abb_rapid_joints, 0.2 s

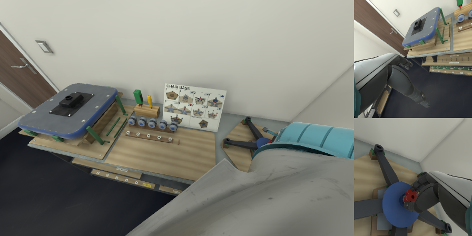R joints -31 19 59 94 15 -61 43, 75 -696 110, 3 0 -100, 3 -100 0, 30, tips 14 24 124, 21 67 125, 4 71 125. L joints -8 54 30 129 58 -88 17, 366 421 349, 0 0 -100, -100 0 0, 96, tips 15 12 123, 21 -106 124, 4 -106 125. Torso joints 445. Base. Head -34 48. Camera 95 -45 720, 55 -37 -74, -56 -83 0
T_ROB_R: MoveAbsJ [-30.9,19.0,59.5,94.0,15.0,-60.8,42.7], vmax, fine, tool0;
T_ROB_R: g_MoveTo 30.1;
T_ROB_R: Set_thumb [14.4,24.2,123.9];
T_ROB_R: Set_index [21.3,67.5,125.0];
T_ROB_R: Set_middle [4.0,71.3,125.1];
T_ROB_L: MoveAbsJ [-8.0,54.1,30.2,129.5,57.5,-88.4,16.7], vmax, fine, tool0;
T_ROB_L: g_MoveTo 96.0;
T_ROB_L: Set_thumb [15.2,12.0,123.1];
T_ROB_L: Set_index [21.2,-105.7,124.2];
T_ROB_L: Set_middle [4.1,-106.2,125.3];
Set_torso [444.6];
Set_base [0.0,0.0,0.0];
Set_head [-34.1,48.0];

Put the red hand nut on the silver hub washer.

T_ROB_R: MoveAbsJ [-20.5,18.0,60.3,93.2,-1.3,-74.7,58.7], vmax, fine, tool0;
T_ROB_R: g_MoveTo 15.3;
T_ROB_R: Set_thumb [15.3,36.6,121.0];
T_ROB_R: Set_index [20.2,59.1,123.1];
T_ROB_R: Set_middle [4.6,64.1,123.3];
T_ROB_L: MoveAbsJ [-8.1,54.1,30.2,129.4,57.6,-88.4,16.6], vmax, fine, tool0;
Set_base [0.0,0.1,0.0];
Set_head [-34.0,48.0];
